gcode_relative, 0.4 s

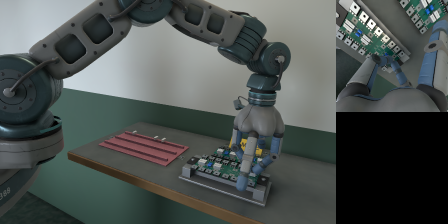R 703 89 62, 0 0 -100, 83 -56 0, 0, tips 0 -10 158, 120 0 142, 0 9 158, -120 0 142. Base. Camera 455 -417 341, 6 96 -27, 100 -6 3

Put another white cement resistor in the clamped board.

G91 G1 X0.1 Y0.2 Z-2.7
M100 (middle) 0.0 1.2 0.4
